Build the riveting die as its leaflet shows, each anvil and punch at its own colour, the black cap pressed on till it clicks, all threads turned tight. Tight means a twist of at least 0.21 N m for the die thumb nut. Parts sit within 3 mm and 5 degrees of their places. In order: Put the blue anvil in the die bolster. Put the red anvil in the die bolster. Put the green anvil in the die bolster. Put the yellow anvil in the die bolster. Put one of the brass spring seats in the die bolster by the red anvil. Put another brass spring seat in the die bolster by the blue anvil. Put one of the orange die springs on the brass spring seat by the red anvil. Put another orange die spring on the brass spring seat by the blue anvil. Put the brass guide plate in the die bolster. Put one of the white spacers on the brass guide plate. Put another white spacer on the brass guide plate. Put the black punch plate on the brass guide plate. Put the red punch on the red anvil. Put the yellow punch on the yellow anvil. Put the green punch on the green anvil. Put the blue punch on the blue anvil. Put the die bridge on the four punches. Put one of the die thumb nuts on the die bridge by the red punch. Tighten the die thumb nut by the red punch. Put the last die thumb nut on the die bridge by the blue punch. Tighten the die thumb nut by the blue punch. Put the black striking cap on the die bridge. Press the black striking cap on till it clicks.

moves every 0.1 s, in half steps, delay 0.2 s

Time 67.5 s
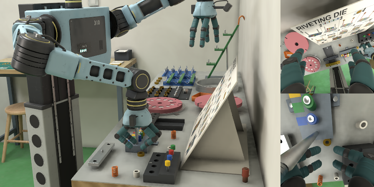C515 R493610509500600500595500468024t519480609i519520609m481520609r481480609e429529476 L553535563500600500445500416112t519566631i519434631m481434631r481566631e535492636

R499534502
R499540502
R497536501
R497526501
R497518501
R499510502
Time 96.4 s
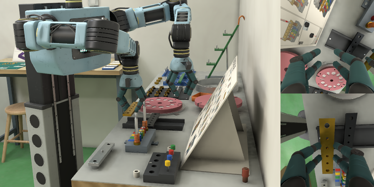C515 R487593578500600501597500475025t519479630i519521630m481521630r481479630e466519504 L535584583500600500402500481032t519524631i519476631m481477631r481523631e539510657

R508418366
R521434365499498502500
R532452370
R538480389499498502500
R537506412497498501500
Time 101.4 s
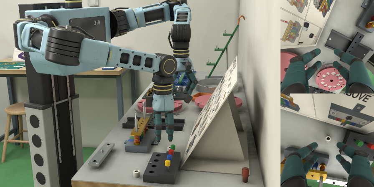C515 R513603518499600500499500400046t519469630i519531631m481531631r481469631e448527485 L535584583500600500402500481032t519524631i519476631m481477631r481523631e539510657

hold
hold
hold
R497516501t500505500i500494500m500494500r500505500
R497532501t500511500i500488500m500488500r500511500
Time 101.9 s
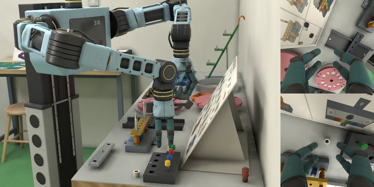C515 R513606518500600500498500400046t519469630i519531631m481531631r481469631e448528485 L535584583500600500402500481032t519524631i519476631m481477631r481523631e539510657

R497540501t500511500i500488500m500488500r500511500
R497536501t500511500i500488500m500488500r500511500
R497526501t500501500i500498500m500498500r500502500
R497518501t500503499i500494498m500494498r500506498
R497508501t500504500i500497500m500496500r500504500
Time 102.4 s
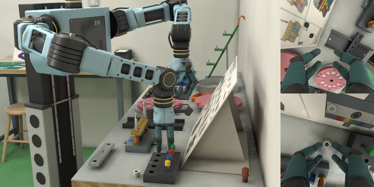C515 R513612518500600500498500400019t519482631i519518631m481518631r481481631e449531486 L535584583500600500402500481032t519524631i519476631m481477631r481523631e539510657

Rt500503501
Rt500503501r500502501
R497498501t500500499i500498500m500499500r500501500
R497486501t500502498i500494498m500496498r500504498
R497472505500498500500
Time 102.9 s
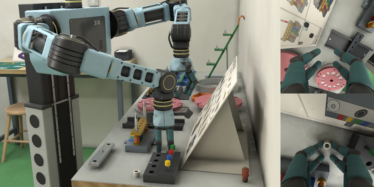C515 R513613518500600500498500400014t519485631i519515631m481514631r481485631e449531486 L535584583500600500402500481032t519524631i519476631m481477631r481523631e539510657

R488450518500492500500t500504499i500493497m500495498r500505498
R477432538500484500500i500494498
R464414560500474500500r500502500
R456398576499466502500t500504499
R449390591499460502500
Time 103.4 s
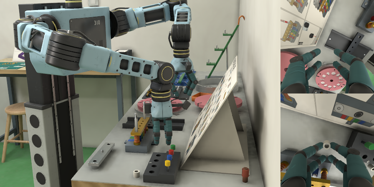C515 R511604522501600500506500400013t519485630i519514630m481509629r481490629e447527485 L535584583500600500402500481032t519524631i519476631m481477631r481523631e539510657

R444390598499456502500
R442396598501456503500
R443408596501456503500
R448428585501462503500
R457452572501468503500
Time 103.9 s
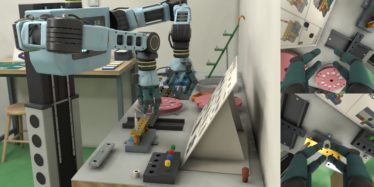C515 R500583541501600500534499406013t519485630i519514630m481509629r481490629e448517486 L535584583500600500402500481032t519524631i519476631m481477631r481523631e539510657

R469480549502478501500
R482504531502486501500
R490512515
hold
R496504502
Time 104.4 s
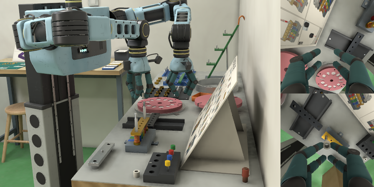C515 R495578551500600500548500412013t519485630i519514630m481509629r481490629e452515488 L535584583500600500402500481032t519524631i519476631m481477631r481523631e539510657

hold
hold
R497500501
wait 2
R498504499
R498510499e500496500
R498514499e502500501
R498518499
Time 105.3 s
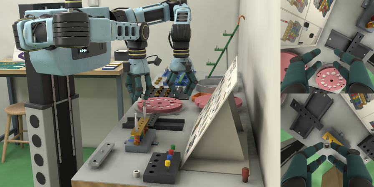C515 R495579551500600500548500412013t519485630i519514630m481509629r481490629e452515489 L535584583500600500402500481032t519524631i519476631m481477631r481523631e539510657

R497522501
R497526501
R497532501
R497536501
R497540498
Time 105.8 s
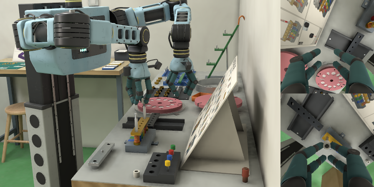C515 R495583551500600500548500412013t519485630i519514630m481509629r481490629e452517489 L535584583500600500402500481032t519524631i519476631m481477631r481523631e539509657

R498544499
R497548501
R497546501
R497536501
R497524501
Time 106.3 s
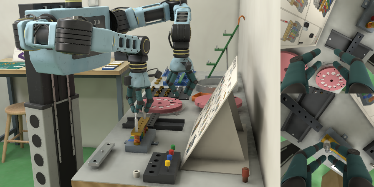C515 R495592551500600500548500412013t519485630i519514630m481509629r481490629e453521489 L535584583500600500402500481032t519524631i519476631m481477631r481523631e539509657

hold
hold
R498502499
hold
hold
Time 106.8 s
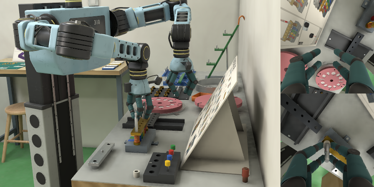C515 R495596551500600500548500412013t519485630i519514630m481509629r481490629e453523489 L535584583500600500402500481032t519524631i519476631m481477631r481523631e539509657

hold
Rt500502500i500497499
Rt500501500i500501500
Rt500498500i500502500m500502500r500498500
Rt500496500i500504500m500505500r500495500
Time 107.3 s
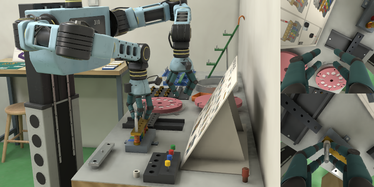C515 R495597551500600500548500412013t519484631i519514631m481509629r481490629e453523489 L535584583500600500402500481032t519524631i519476631m481477631r481523631e539509657

Rt500489500i500511500m500514501r500487501
Rt500486500i500515500m500519502r500482502
Rm500517502r500484502
Rt500494500i500508500
hold
